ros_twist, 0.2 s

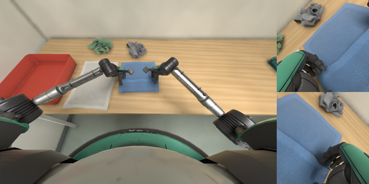R 481 -109 848, -10 0 -100, 99 13 -10, 46, tips 15 16 125, 21 77 126, 4 78 125, -13 78 122, -28 80 109. L 471 108 850, -9 -1 -100, -99 13 9, 47, tips 15 -16 124, 21 -78 125, 4 -78 125, -12 -77 122, -28 -80 110. Base. Head 0 57. Camera 93 0 1356, 49 0 -87, 0 -100 0

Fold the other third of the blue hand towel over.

right_twist: {linear: {x: -0.003, y: -0.002, z: 0.020}, angular: {x: 0.00, y: -0.23, z: 0.00}}
right_gripper: {position: 0.046}
right_thumb: {thumb_x: 0.000, thumb_y: 0.000, thumb_z: 0.000}
right_index: {index_x: 0.000, index_y: 0.000, index_z: 0.000}
right_middle: {middle_x: 0.000, middle_y: 0.000, middle_z: 0.000}
right_ring: {ring_x: 0.000, ring_y: 0.000, ring_z: 0.000}
right_little: {little_x: 0.000, little_y: 0.000, little_z: 0.000}
left_twist: {linear: {x: -0.004, y: 0.001, z: 0.020}, angular: {x: 0.00, y: -0.22, z: 0.00}}
left_gripper: {position: 0.047}
left_thumb: {thumb_x: 0.000, thumb_y: 0.000, thumb_z: 0.000}
left_index: {index_x: 0.000, index_y: 0.000, index_z: 0.000}
left_middle: {middle_x: 0.000, middle_y: 0.000, middle_z: 0.000}
left_ring: {ring_x: 0.000, ring_y: 0.000, ring_z: 0.000}
left_little: {little_x: 0.000, little_y: 0.000, little_z: 0.000}
cmd_vel: {linear: {x: 0.000, y: 0.000}, angular: {z: 0.00}}
head: {pan: 0.00, tilt: 0.00}
